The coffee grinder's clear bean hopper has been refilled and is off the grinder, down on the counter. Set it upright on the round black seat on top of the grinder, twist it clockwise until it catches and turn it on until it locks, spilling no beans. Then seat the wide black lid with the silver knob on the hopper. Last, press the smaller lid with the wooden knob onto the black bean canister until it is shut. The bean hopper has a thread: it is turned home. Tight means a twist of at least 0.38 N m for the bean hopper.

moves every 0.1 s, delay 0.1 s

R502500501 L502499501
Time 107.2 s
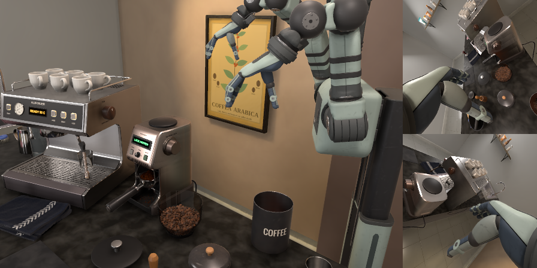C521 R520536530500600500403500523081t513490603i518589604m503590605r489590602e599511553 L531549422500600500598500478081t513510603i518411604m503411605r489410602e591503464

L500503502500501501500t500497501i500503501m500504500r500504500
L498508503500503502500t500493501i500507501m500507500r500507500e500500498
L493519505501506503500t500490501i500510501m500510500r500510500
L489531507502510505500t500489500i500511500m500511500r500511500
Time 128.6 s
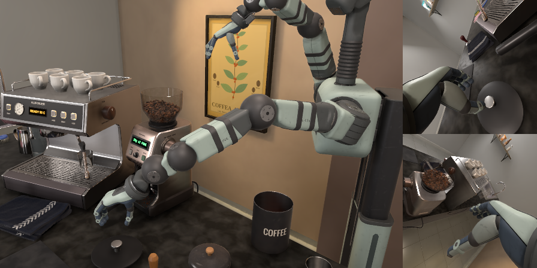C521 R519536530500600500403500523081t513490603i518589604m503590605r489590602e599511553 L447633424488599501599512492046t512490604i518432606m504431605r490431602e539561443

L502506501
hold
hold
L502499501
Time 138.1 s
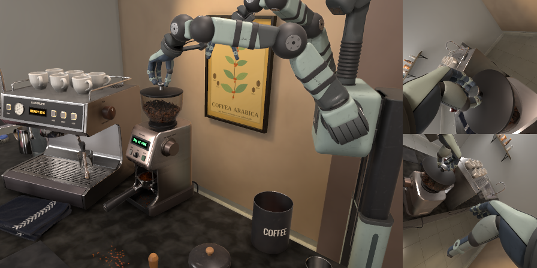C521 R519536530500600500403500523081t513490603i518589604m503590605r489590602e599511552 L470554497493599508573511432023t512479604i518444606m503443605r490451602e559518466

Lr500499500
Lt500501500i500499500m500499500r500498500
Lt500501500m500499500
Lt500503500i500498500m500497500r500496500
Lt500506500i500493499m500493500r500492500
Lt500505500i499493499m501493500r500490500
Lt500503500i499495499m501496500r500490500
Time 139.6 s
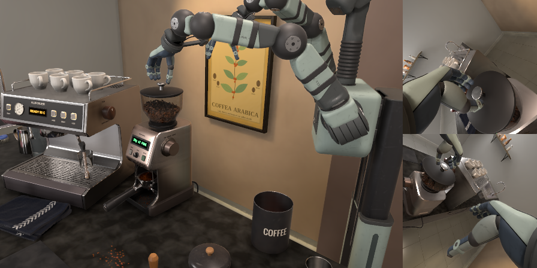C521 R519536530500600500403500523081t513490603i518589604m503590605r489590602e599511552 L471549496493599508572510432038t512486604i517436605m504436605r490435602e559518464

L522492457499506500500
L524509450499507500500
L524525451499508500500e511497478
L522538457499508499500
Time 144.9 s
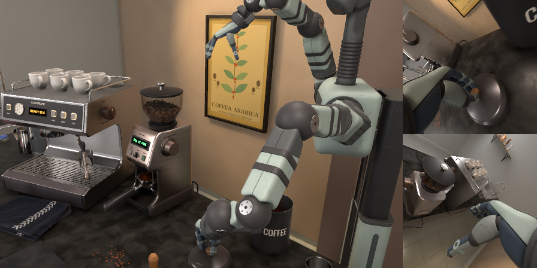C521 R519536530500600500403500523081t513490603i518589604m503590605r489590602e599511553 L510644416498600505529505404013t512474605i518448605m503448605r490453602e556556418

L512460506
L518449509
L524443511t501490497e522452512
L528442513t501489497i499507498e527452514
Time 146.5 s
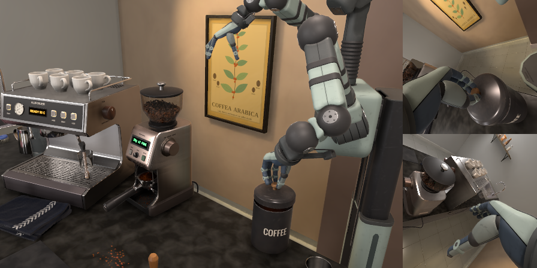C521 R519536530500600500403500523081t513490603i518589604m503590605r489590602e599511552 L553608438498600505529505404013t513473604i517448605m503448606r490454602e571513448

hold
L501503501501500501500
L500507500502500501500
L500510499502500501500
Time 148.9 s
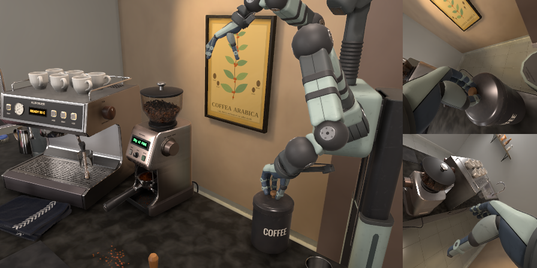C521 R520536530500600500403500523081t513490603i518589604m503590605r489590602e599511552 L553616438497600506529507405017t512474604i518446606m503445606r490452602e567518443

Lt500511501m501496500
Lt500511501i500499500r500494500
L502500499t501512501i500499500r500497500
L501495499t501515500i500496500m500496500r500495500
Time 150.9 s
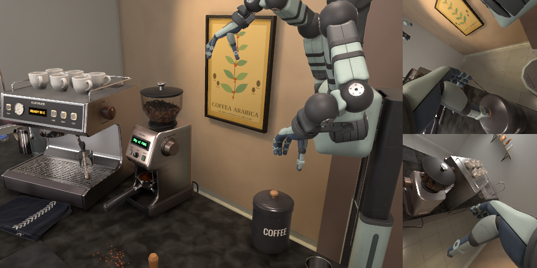C521 R520536530500600500403500523081t513490603i518589604m503590605r489590602e599511552 L562592443497600507529508405070t513502604i518420605m503420605r490419602e585505457

hold
hold
hold
hold
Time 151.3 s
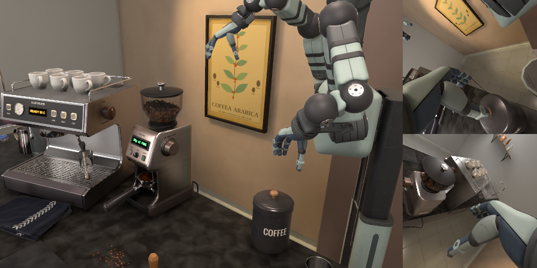C521 R519536530500600500403500523081t513490603i518589604m503590605r489590602e599511552 L562592443497600507529508405070t513502604i518420605m503420605r490419602e585505457

hold
hold
hold
hold
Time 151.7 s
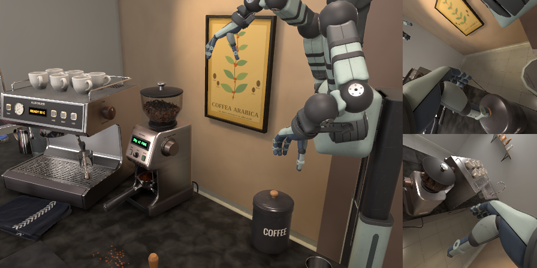C521 R520536530500600500403500523081t513490603i518589604m503590605r489590602e599511552 L562592443497600507529508405070t513502604i518420605m503420605r490419602e585505457

done
